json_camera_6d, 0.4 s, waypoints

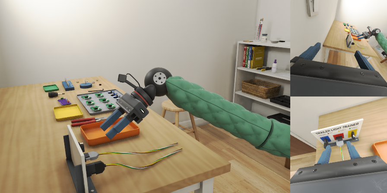R -108 97 736, -72 68 -14, -42 -27 87, 50. L -169 138 163, -38 -5 92, 91 -18 36, 110. Camera 1233, -3 -95 -30
{"right": {"position": [-0.108, 0.097, 0.736], "rotation": [-0.551, -0.683, -0.479, -0.424, -0.266, 0.866], "gripper": 0.050}, "left": {"position": [-0.169, 0.138, 0.163], "rotation": [-0.151, -0.981, -0.118, 0.914, -0.184, 0.363], "gripper": 0.110}}

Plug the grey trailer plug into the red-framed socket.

{"right": {"position": [-0.097, 0.069, 0.734], "rotation": [-0.553, -0.682, -0.480, -0.424, -0.265, 0.866], "gripper": 0.050}, "left": {"position": [-0.170, 0.139, 0.164], "rotation": [-0.151, -0.981, -0.119, 0.914, -0.185, 0.362], "gripper": 0.110}}
